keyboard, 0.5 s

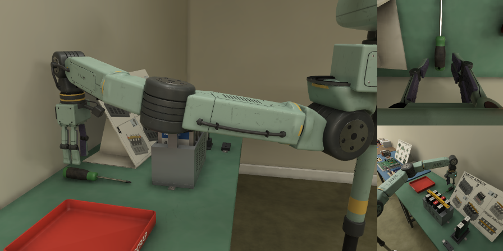R -306 308 810, 0 100 0, -20 0 -98, 52. Base. Camera 385, 0 27 96, 100 -1 0

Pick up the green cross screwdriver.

> a1 f46 e1
